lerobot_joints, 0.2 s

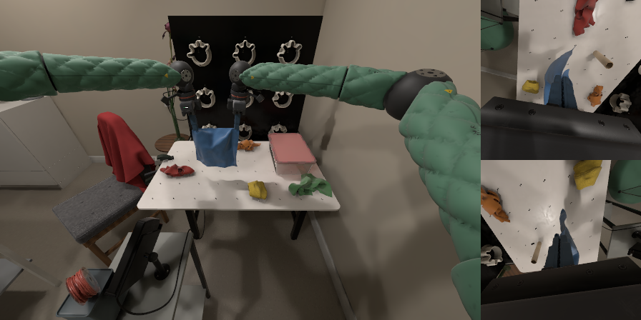R joints 102 21 -96 84 -76 85 146, 854 45 301, -1 9 -100, -99 -11 0, 2. L joints 113 43 -112 95 -71 79 144, 836 224 302, 1 -9 -100, 99 11 0, 2. Torso joints 644. Base. Head 2 36. Camera 154 5 637, 80 3 -60, 4 -100 0
{"right_j1.pos": 102.0, "right_j2.pos": 20.9, "right_j3.pos": -96.3, "right_j4.pos": 84.0, "right_j5.pos": -76.1, "right_j6.pos": 84.6, "right_j7.pos": 145.9, "right_grip.pos": 2, "left_j1.pos": 113.4, "left_j2.pos": 43.1, "left_j3.pos": -111.8, "left_j4.pos": 95.2, "left_j5.pos": -70.9, "left_j6.pos": 78.9, "left_j7.pos": 144.0, "left_grip.pos": 2, "t1.pos": 643.8, "forward.pos": 0.0, "left.pos": 0.0, "turn_left.pos": 0.0, "pan.pos": 2.0, "tilt.pos": 36.1}

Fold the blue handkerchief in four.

{"right_j1.pos": 102.1, "right_j2.pos": 22.3, "right_j3.pos": -96.6, "right_j4.pos": 83.3, "right_j5.pos": -76.2, "right_j6.pos": 85.3, "right_j7.pos": 144.8, "right_grip.pos": 0, "left_j1.pos": 112.6, "left_j2.pos": 40.6, "left_j3.pos": -111.1, "left_j4.pos": 93.2, "left_j5.pos": -70.8, "left_j6.pos": 78.5, "left_j7.pos": 143.6, "left_grip.pos": 3, "t1.pos": 643.7, "forward.pos": 0.0, "left.pos": -0.1, "turn_left.pos": 0.0, "pan.pos": 1.9, "tilt.pos": 36.0}
